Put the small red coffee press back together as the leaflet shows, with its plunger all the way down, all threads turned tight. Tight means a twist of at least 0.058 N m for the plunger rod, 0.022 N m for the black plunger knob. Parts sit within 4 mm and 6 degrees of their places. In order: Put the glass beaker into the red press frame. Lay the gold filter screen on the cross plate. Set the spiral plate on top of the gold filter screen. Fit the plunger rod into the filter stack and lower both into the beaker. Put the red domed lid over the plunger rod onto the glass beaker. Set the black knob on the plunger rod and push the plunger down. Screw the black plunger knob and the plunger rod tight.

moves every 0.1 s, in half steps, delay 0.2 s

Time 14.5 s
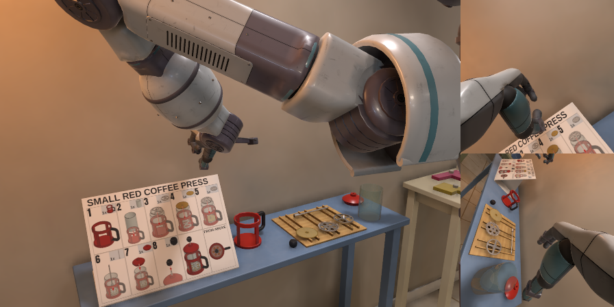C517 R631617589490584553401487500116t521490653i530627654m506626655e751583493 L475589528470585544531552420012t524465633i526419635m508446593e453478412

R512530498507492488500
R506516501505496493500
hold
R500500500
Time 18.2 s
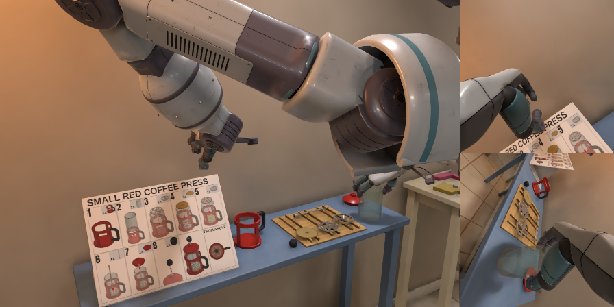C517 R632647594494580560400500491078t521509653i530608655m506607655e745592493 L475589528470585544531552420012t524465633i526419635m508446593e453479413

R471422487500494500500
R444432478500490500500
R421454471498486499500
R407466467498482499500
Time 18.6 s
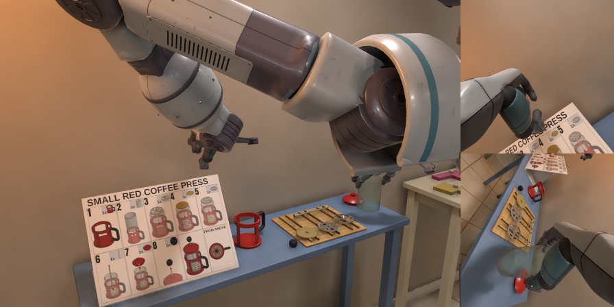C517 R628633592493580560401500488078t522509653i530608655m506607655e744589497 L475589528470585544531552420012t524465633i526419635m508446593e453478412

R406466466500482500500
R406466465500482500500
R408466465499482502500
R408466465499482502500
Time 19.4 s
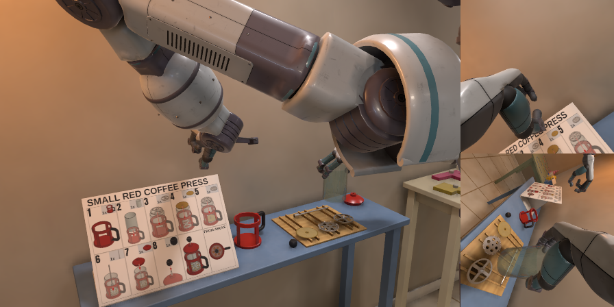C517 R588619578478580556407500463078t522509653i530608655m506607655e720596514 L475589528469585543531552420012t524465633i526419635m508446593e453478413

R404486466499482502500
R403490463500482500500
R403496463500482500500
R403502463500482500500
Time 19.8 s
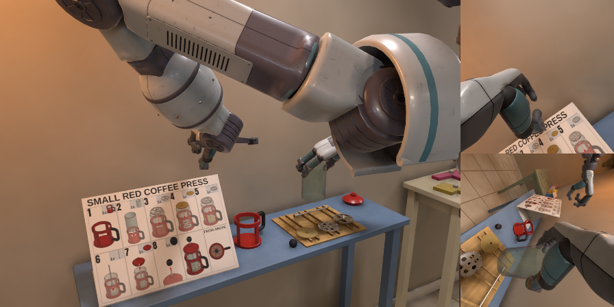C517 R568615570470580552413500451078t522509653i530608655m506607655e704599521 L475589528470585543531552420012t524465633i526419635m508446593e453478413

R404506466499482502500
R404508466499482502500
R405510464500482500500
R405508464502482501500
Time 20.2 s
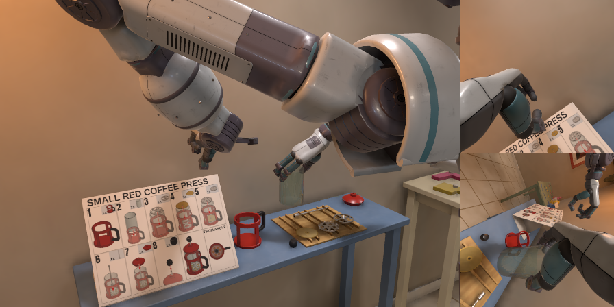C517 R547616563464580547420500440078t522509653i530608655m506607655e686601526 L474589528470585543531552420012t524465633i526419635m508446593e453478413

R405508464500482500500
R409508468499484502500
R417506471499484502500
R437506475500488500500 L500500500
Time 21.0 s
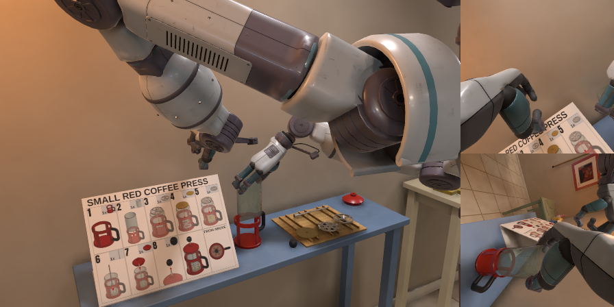C517 R513619550455580539435500424078t521509653i530608655m506607655e658601529 L474589528470585544531552420012t524465633i526419635m508446593e453478413

hold
R500514504
R499528508
R499534506
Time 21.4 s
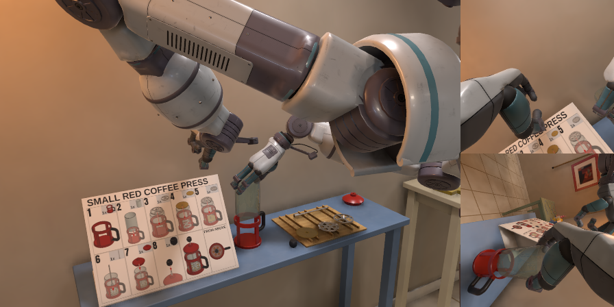C517 R513619550454580539435499424078t521509653i530608655m506607654e658601528 L475589528470585544531552420012t524465633i526419635m508446593e453478412

R500528504
R500518500
hold
Rt501519499
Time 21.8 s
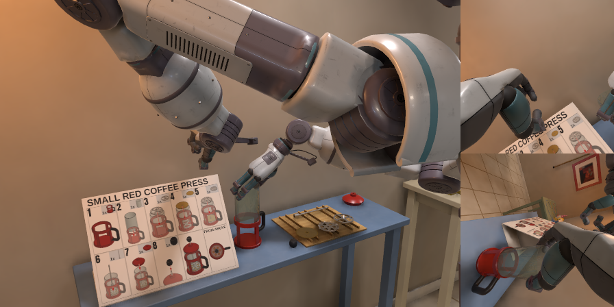C517 R513626552454580539435499424078t521509653i530608655m506607654e658604527 L474589528470585544531552420012t524465633i526419635m508446593e453478412

hold
R502502501
R502516501
R500532500
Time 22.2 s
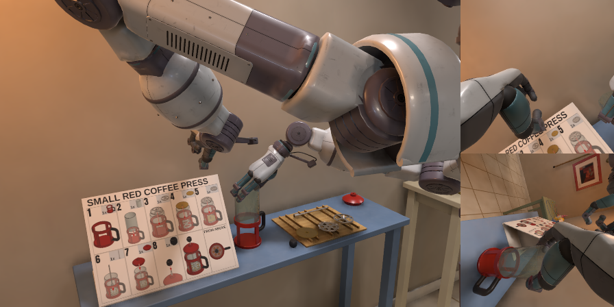C517 R513627551454580539435499424078t521509653i530608655m506607654e658604527 L474589528470585544531552420012t524465633i526419635m508446593e453478412

R501552498
R500560500
R501560498
R500548500
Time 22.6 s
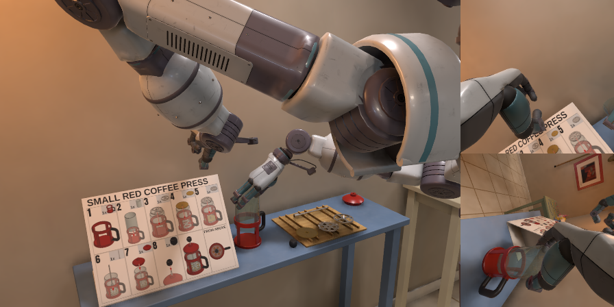C517 R513637552454580538435499424078t521509653i530608655m506607654e659607524 L474589528470585544531552420012t524465633i526419635m508446593e453478412

R500534500
R500524500t501514500i499490500m500495500
R501512498t500505500i500497500m500498500
Rt500499500i500501500m500501500
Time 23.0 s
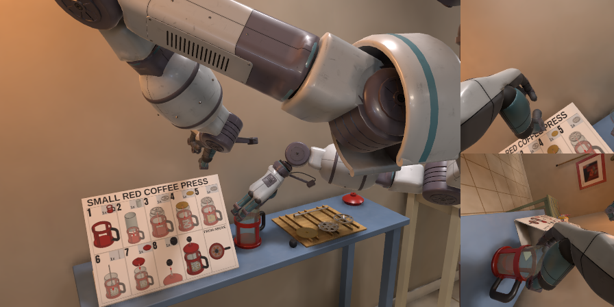C517 R513645552454580539435499424078t521509653i530608655m506607654e659610521 L474589528470585544531552420012t524465633i526419635m508446593e453478412

hold
Rt501500500i500501500m500501500
Rt501500500i500501500m500501500
Rt501498500i500503500m500503500
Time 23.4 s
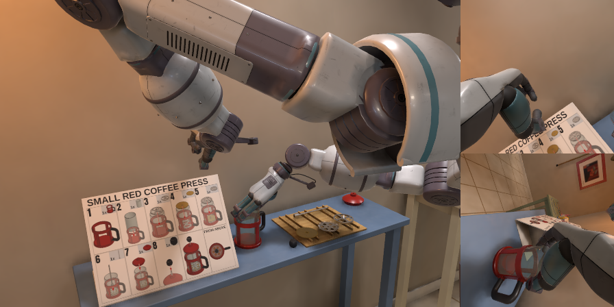C517 R513645551454580539435499424082t520507653i530609655m506609654e659611521 L474589528470585544531552420012t524465633i526419635m508446593e453479413

Rt501493500i500507500m500507500
Rt501490500i500509500m500509500
Rt500493500i500506500m500506500
Ri500502500m500503500
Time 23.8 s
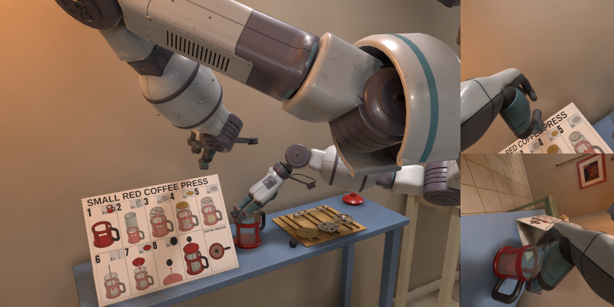C517 R513645551454580539435499424094t521501653i530616655m506615655e659611521 L474589528470585544531552420012t524465633i526419635m508446593e453478412

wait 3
R500480500
R502460501
R510438502498504499500
R523436503494508498500
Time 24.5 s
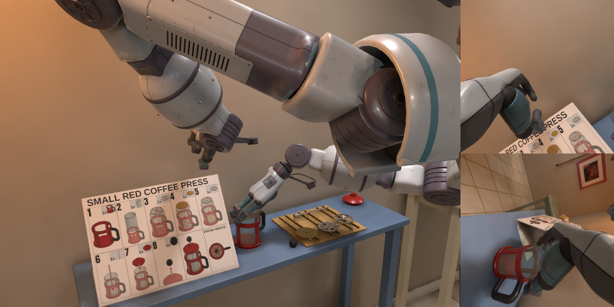C517 R513643551454580539435499424100t521498653i530618655m506618655e659609522 L474589528470585544531552420012t524465633i526419635m508446593e453478412

R542452505489516495500t500504501i500498501m500499500
R557478505483524493500t500501500i500499500
R564494508480528491500t500503500i500498500
R564498508480528491500t500507501i500496500m500498500
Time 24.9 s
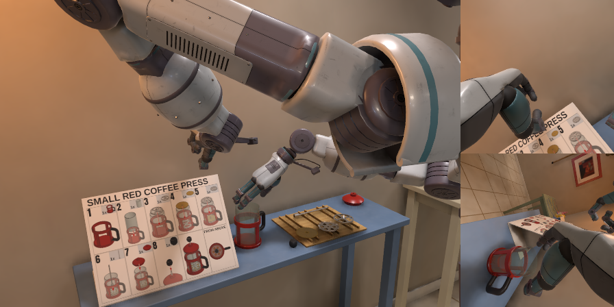C517 R520632552460583538428497430098t521499654i530617655m506618655e665607524 L474589528470585544531552420012t524465633i526419635m508446593e452479412

R561506509480528491500t500500499i500499500m500499500
R560514506480528491500t500502500i500499500m500498500
R558518507482528492500t500497499i500501500m500499500
R555524508482528492500t500499500
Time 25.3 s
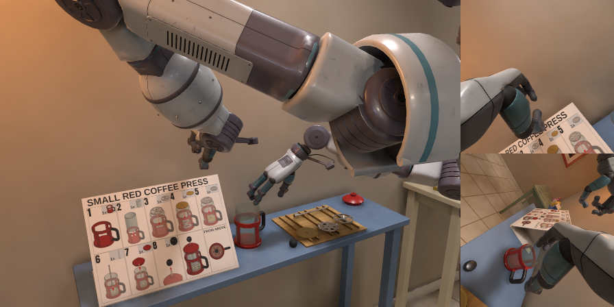C517 R534632553472591532415493448092t521503654i530615655m506616655e675608522 L475589528470585544531552420012t524465633i526419635m508446593e452479412

R553534507480528491500
R551540509481530490500m500499500
R547546507481530490500t500502500
R547546507482528492500t500507501i500498500m500498500
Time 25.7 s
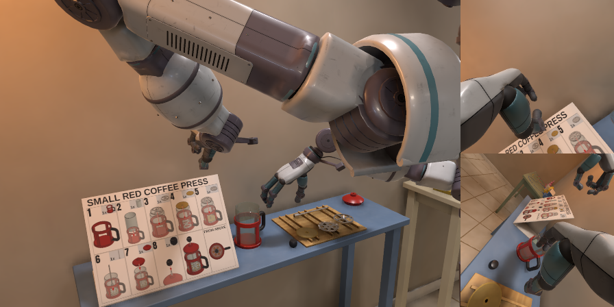C517 R546638555484596523406492468094t521501653i530615655m506615655e683611518 L474589528470585544531552420012t524465633i526419635m508446593e453479412

R549550508482528492500t500501500i500499500
R549550508482528492500t500502500
R545546506482526492500t500506500i500497500m500497500
R541540506483524493500t500499500i500499500m500499500
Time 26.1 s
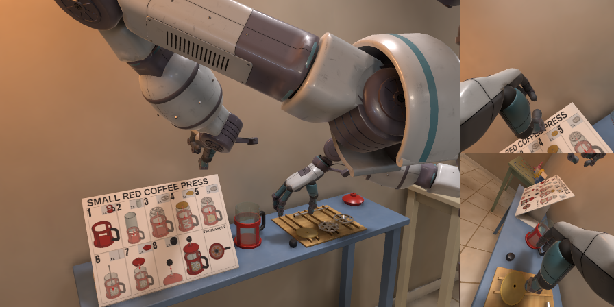C517 R556649556494599512401495490089t521505654i530614655m506614655e689614513 L474589528470585544531552420012t524465633i526419635m508446593e453478412

R530532506488520493500
R520522504492512494500m500501500
R510510502496506498500
R504504500
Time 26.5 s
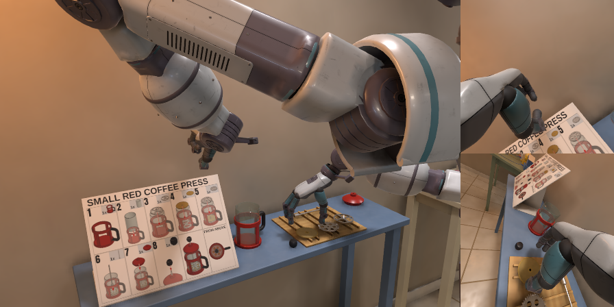C517 R564657557500600501400500506088t521504654i530613655m506612655e692616511 L475589528470585544531552420012t524465633i526419635m508446593e453478412

hold
hold
R498512506
R493524510
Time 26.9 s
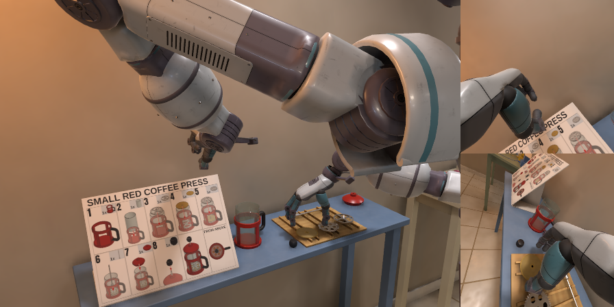C517 R565657557500600500400500508089t521503654i530613655m506613655e693616510 L474589528470585544531552420012t524465633i526419635m508446593e453478412

R494534508
R496536505
R499532502
R500520500
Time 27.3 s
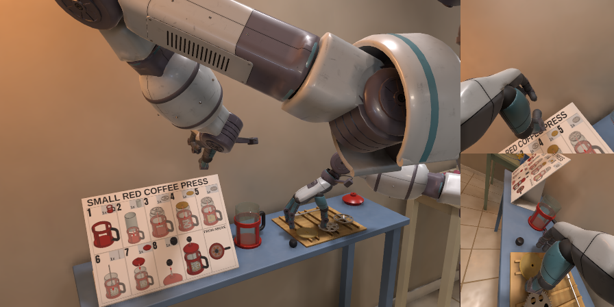C517 R565663558500600500400500508089t521503654i530613655m506613655e691618509 L474589528470585544531552420012t524465633i526419635m508446593e453478412

R500508500
hold
hold
R500502500
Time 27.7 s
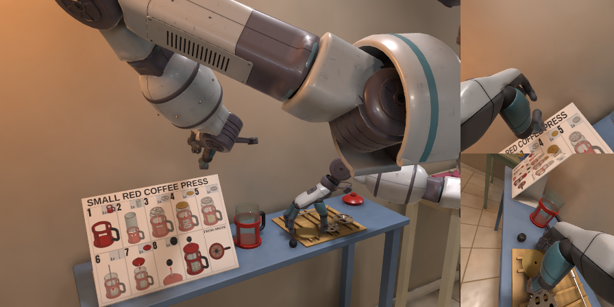C517 R564666558500600500400500508089t521503654i530613655m506613655e691618508 L474589528470585544531552420012t524465633i526419635m508446593e453478412

hold
R500504500
hold
R500504500
R500504500
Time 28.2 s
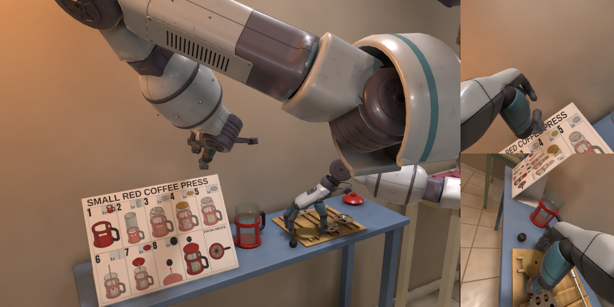C517 R564667558500600500400500508089t521503654i530613655m506613655e691619508 L474589528470585544531552420012t524465633i526419635m508446593e453478412

R500504500
R500504500
R500504500
R500506500
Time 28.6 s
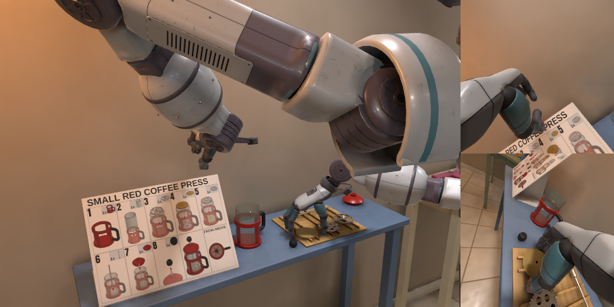C517 R564668558500600500400500508089t521503654i530613655m506613655e691619508 L474589528470585544531552420012t524465633i526419635m508446593e453478412

hold
Rm500501500
hold
hold
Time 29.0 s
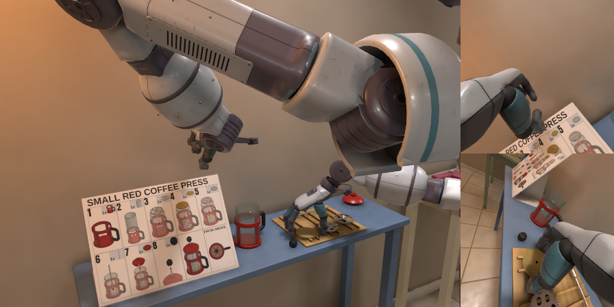C517 R564668558500600500400500508089t521503654i530613655m506613654e691619508 L474589528470585544531552420012t524465633i526419635m508446593e453478412

R500502500499500497500t500499499
Rm500498501
Rt500503500i500497500m500494501
R502502501t500507500i500493499m500491500
Rt500511501i500490500m500488500
Rt500511500i500490500m500495500
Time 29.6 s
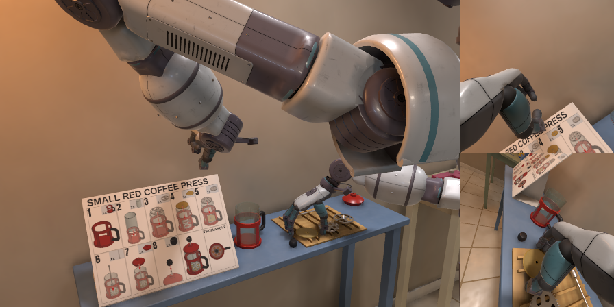C517 R564668558500600500400500508087t521504653i530612655m506611655e691619508 L474589528470585544531552420012t524465633i526419635m508446593e453478412

Rt500504500i500495500m500495500
Rt500499500i500499500m500499500
R500502500t501503500i500497500m500498500
Rt501508500i500495500m500497500
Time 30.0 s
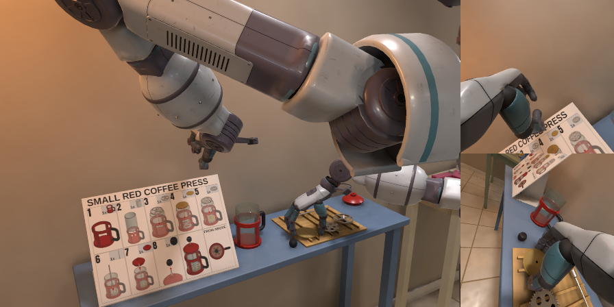C517 R564668558500600500400500508073t521510653i530604655m506604654e691619508 L474589528470585544531552420012t524465633i526419635m508446593e453478412

Rt501510500
Rt500511500i500493500m500496500
R502504501m500495500
R502506501
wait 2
R502492501
R502474501
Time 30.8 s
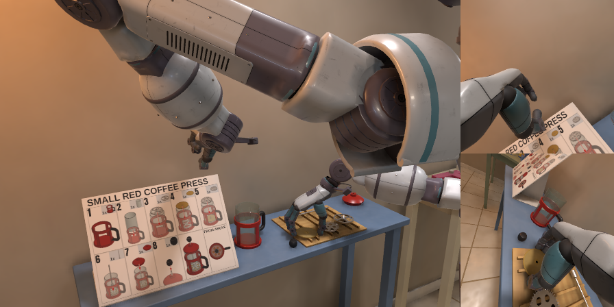C517 R564668558500600500400500508071t521512654i530603655m506603654e691619508 L474589528470585544531552420012t524465633i526419635m508446593e453478412

R505448504
R513434510t501509499i500493499m500496499
R544448525498502499500t500496500i500502500m500501500
R570474540498504499500t500495500m500501500
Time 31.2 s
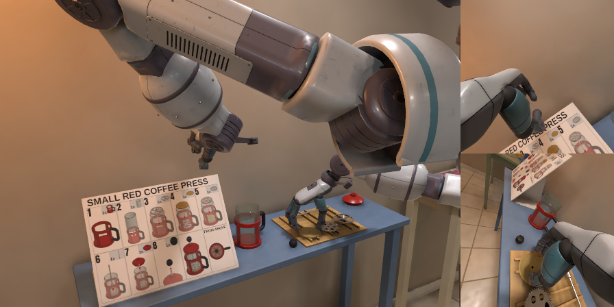C517 R566659559501600500400500508055t522522653i530596655m506598654e692616511 L474589528470585544531552420012t524465633i526419635m508446593e453478412

R558494533
R523500512500502500500
hold
hold
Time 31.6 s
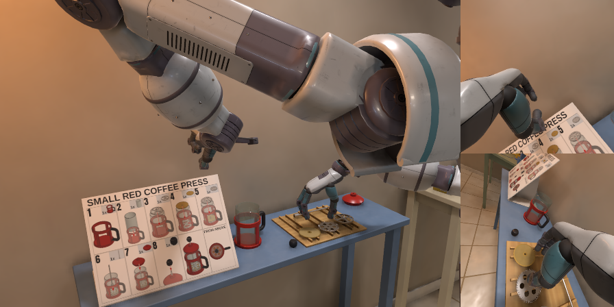C517 R576655565500600500400500510061t521517653i530599655m506599654e699613511 L475589528470585544530552420012t524465633i526419635m508446593e453478412

R489502491500498500500t500498500i500502500m500502500
R479506482500496500500i500501500
R469510476500496500500t500495500i500504500m500505500
R463510474500494500500t500499500i500501500m500501500
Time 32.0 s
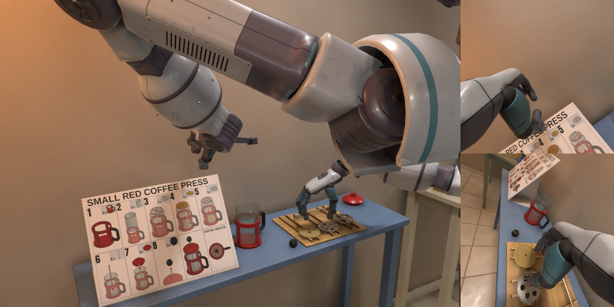C517 R573656563501600500400501509064t521516653i530600655m506600654e698613511 L474589528470585544531552420012t524465633i526419635m508446593e453478412

R469508476t500496500i500504500m500504500
R479506482500496500500t500494500i500506500m500506500
R489504491t500490500i500509500m500509500
Rt500491500i500508500m500508500
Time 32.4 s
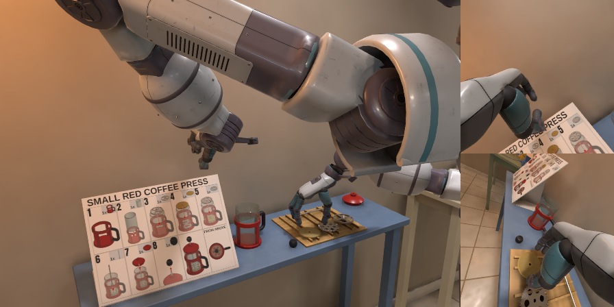C517 R567657558501600500400501505073t521512653i530604655m506605654e694615511 L474589528470585544531552420012t524465633i526419635m508446593e453478412

R500500500
hold
R498502499i500502500m500502500
R493510501499506502500t500496500i500505500m500505500
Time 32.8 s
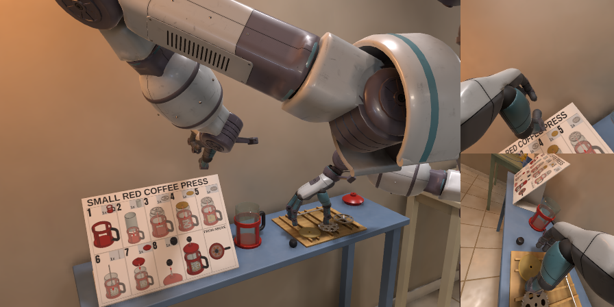C517 R567658558501600500400501505089t521503653i530612655m506612654e693615511 L475589528470585544531552420012t524465633i526419635m508446593e453478412

R487520505501510503500t500498500i500502500m500502500
R487536505502510501500t500496500i500504500m500504500
R490544504500508500500t500494500i500506500m500506500
R495540502t500491500i500509500m500509500
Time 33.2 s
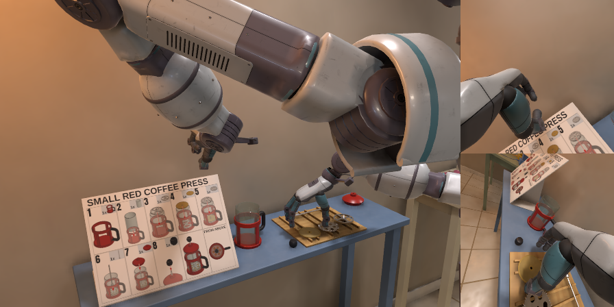C517 R565662559500600500401500510095t521500653i530616655m505616654e692618509 L474589528470585544531552420012t524465633i526419635m508446593e453478412

R497526501
R500514500
hold
hold
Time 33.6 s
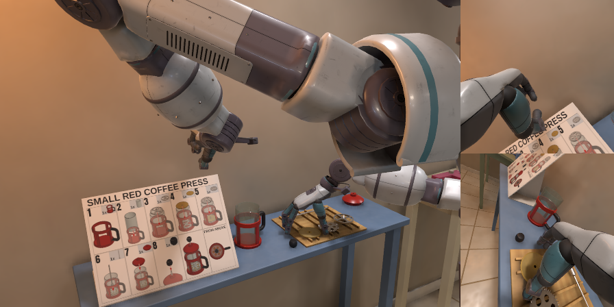C517 R564668559500600499401500512113t521491653i530625655m505624654e690619507 L474589528470585544531552420012t524465633i526419635m508446593e453478412

hold
Rt500503500i499497500m500496500
Rt500506500i499494500m500492500
Rt500509500i500491500m500490501
Rt500510500i500490500m500500501
Rt500510499i500490499m500504500
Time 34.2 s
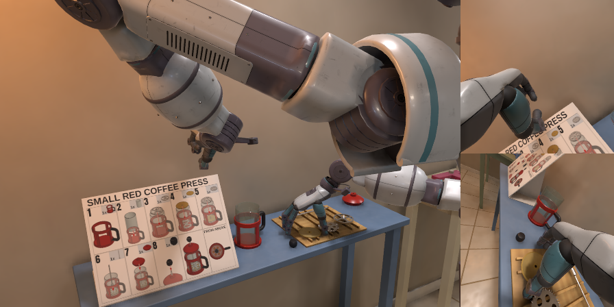C517 R564668559500600500401500512104t521496654i530620655m505620654e690619507 L474589528470585544531552420012t524465633i526419635m508446593e453478412

Rt500511500i500490500
Rt500510500i500490500
Rt500510500i500495500
Rt500503500i500496500
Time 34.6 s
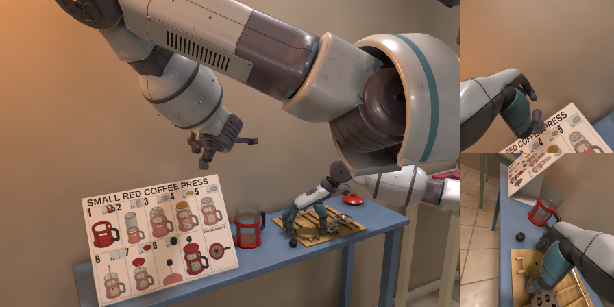C517 R564668559499600500401499512086t521508653i530607655m505621654e691619507 L475589528470585544531552420012t524465633i526419635m508446593e453478412

Rt501500500i500499500m500499500
Rt501503500i500496500m500497500
Rt501508500i500494500m500496500
hold
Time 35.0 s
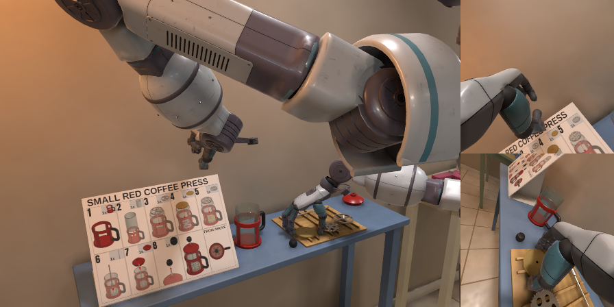C517 R564668559500600500401500512082t521510653i530604655m505621654e690619507 L474589528470585544531552420012t524465633i526419635m508446593e453478412

R500504500t500510500i500492500m500496501
Ri500492499m500497500
hold
Rt501509499i500493499m500497500
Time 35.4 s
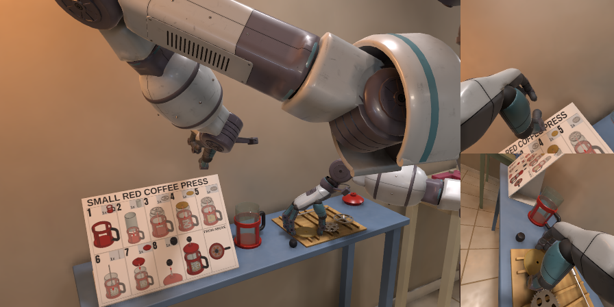C517 R564668559500600500401500512076t521513653i530601655m505618655e690619507 L475589528470585544531552420012t524465633i526419635m508446593e453478412

Rt501510499m500497500
hold
R500500500t501510500i499492500
hold
Rt501510500i499490500
Ri500491499m500498500
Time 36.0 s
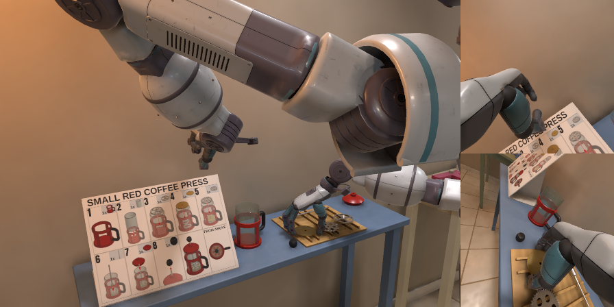C517 R564668559500600500401500512073t521514653i530602654m505615654e690620507 L474589528470585544531552420012t524465633i526419635m508446593e453479412

Rt501506500i500494500m500499500
Rt500501500i500499500m500501500
Rt500499500i500501500
Ri500501500m500502500
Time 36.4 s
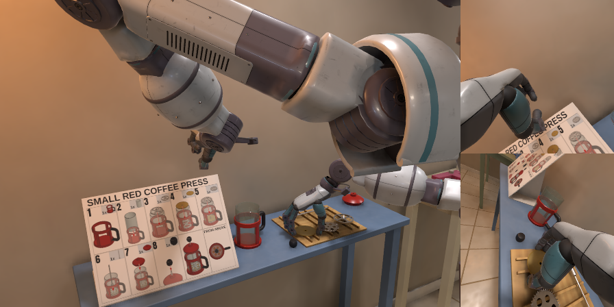C517 R564668559500600500401500512073t521514653i530602655m505613654e690619507 L474589528470585544531552420012t524465633i526419635m508446593e453478412

Rt500499500i500501500m500502500
Rt500499500i500501500m500502500
Rt500496500i500504500m500505500
Rt501488500i500511500m500507500
Rt501488500i500510500
Rt500493500i500506500
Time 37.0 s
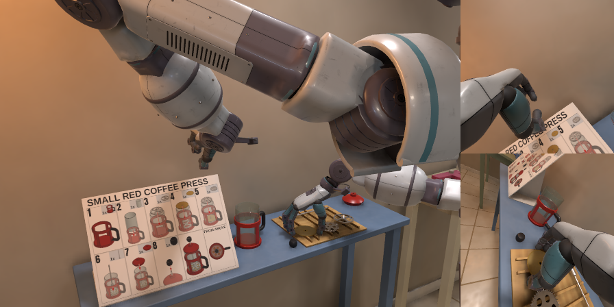C517 R564668559500600500401500512085t521509653i530608655m505619654e690619507 L474589528470585544531552420012t524465633i526419635m508446593e453478412

R500496500
R500486500m500499500
R500472500m500498500
R502458501m500497500
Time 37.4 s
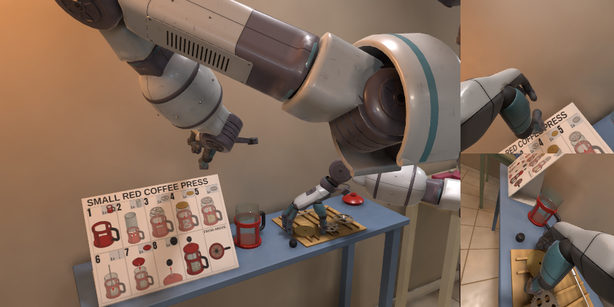C517 R564667559500600500401500512096t521502653i530614655m505622654e690619508 L474589528470585544531552420012t524465633i526419635m508446593e453478412

R502454501
R500458500m500497500
R498470499m500497500
Rm500497500
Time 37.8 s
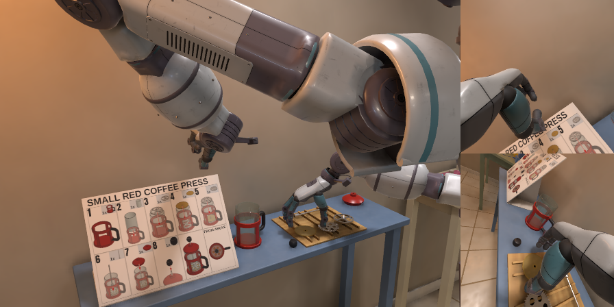C517 R564658559500600500401500512095t521502653i530614655m505619654e691617510 L474589528470585544531552420012t524465633i526419635m508446593e453478412

R500496500m500497500
Rm500497500
hold
R500500500500504500500
R500502500500510500500
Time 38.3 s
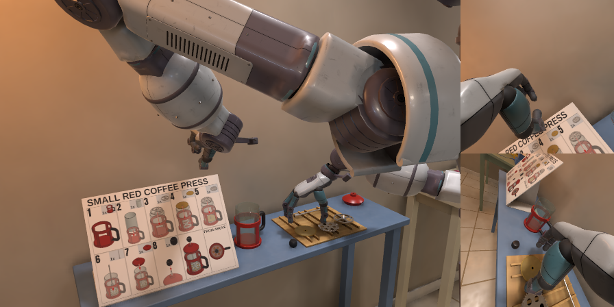C517 R564656559500600500401500512092t521502653i530614655m506615654e691616511 L474589528470585544531552420012t524465633i526419635m508446593e453478412

R500502500500518500500
R499502502500526500500
R499504502500532500500
R499504502503536499500
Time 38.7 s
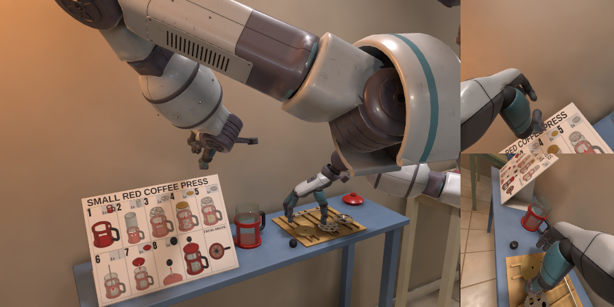C517 R564656559500600499403500525092t521502653i530614655m505615654e691618508 L474589528470585544531552420012t524465633i526419635m508446593e453478412

R499504502503536499500i500501500
R499502502500536500500t500503500i500498500m500498500
R499504502500538500500t500499500i500501500m501500500
R499504502501538498500t500503500i500498500m500498500
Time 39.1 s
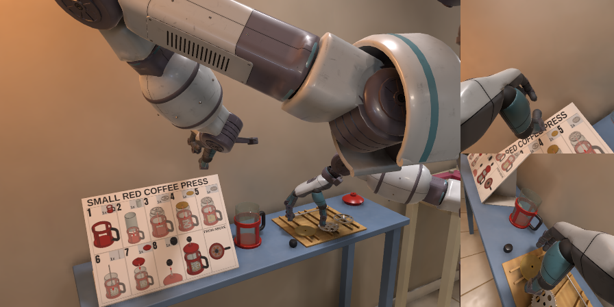C517 R564657560499600499413500549092t521502653i530614655m505614654e690623503 L474589528470585544531552420012t524465633i526419635m508446593e453478412

R497504501503536499500t500499500i499500500m500501500
R499504502503536499500m499500500
R500506500501536498500i500501500m500501500
R499504502501536498500
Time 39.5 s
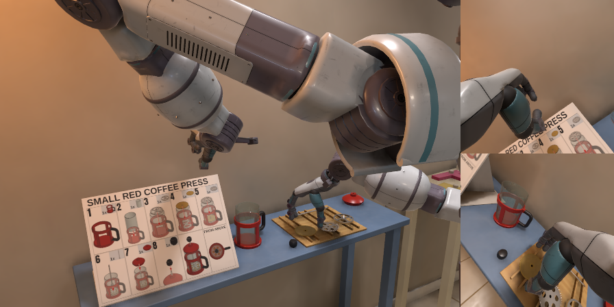C517 R564658560499600500430500571091t521503653i529613655m506614654e685629497 L474589528470585544531552420012t524465633i526419635m508446593e453478412

R497504501500536500500m500499500
R498504504503536499500t501504500i500498500m500498500
R499504502503536499500t500499500i500501500m500499500
R499504502501538498500t500499500i500500499m500501500
